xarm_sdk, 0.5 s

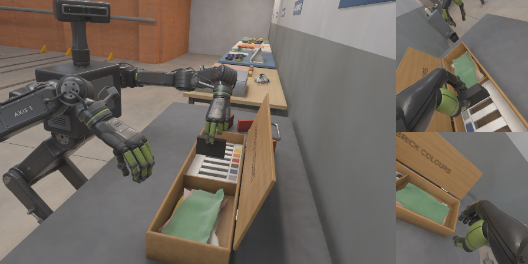R 485 -387 1008, 16 0 -99, 99 0 16, 37, tips 15 21 124, 21 73 126, 4 73 125, -13 73 121, -28 75 110. L 574 -49 975, 1 0 -100, -10 99 0, 14, tips 16 -31 124, 24 -60 126, 7 -60 125, -10 -43 56, -22 -42 50. Base. Camera 781 -867 1357, -27 88 -39, 94 33 7
right.set_servo_cartesian([485.1, -386.8, 1008.3, 170.6, 0.0, 89.7])
right.set_gripper_position(328)
right.move_thumb(14.7, 20.8, 124.5)
right.move_index(20.9, 73.0, 125.6)
right.move_middle(4.4, 72.7, 125.2)
right.move_ring(-12.5, 73.3, 121.5)
right.move_little(-27.8, 75.3, 109.5)
left.set_servo_cartesian([574.3, -48.7, 975.3, -179.8, 0.8, -174.1])
left.set_gripper_position(127)
left.move_thumb(15.8, -30.6, 124.2)
left.move_index(23.6, -59.6, 125.9)
left.move_middle(7.0, -60.1, 125.2)
left.move_ring(-9.8, -43.3, 55.6)
left.move_little(-22.0, -41.9, 50.4)
base.move(0.0, 0.0, 0.0)

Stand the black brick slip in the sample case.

right.set_servo_cartesian([484.7, -385.8, 1009.1, 170.6, 0.1, 89.7])
right.set_gripper_position(327)
right.move_thumb(14.9, 20.9, 124.5)
right.move_index(20.8, 73.1, 125.6)
right.move_middle(4.4, 72.7, 125.1)
right.move_little(-27.0, 74.8, 109.5)
left.set_servo_cartesian([574.0, -47.5, 976.4, -179.7, 0.9, -174.0])
left.set_gripper_position(0)
left.move_thumb(18.6, -55.9, 114.6)
left.move_index(20.9, -45.2, 120.8)
left.move_middle(5.9, -48.6, 120.0)
left.move_ring(-9.9, -43.5, 55.5)
left.move_little(-21.3, -41.0, 51.1)
base.move(23.0, -35.9, 0.0)
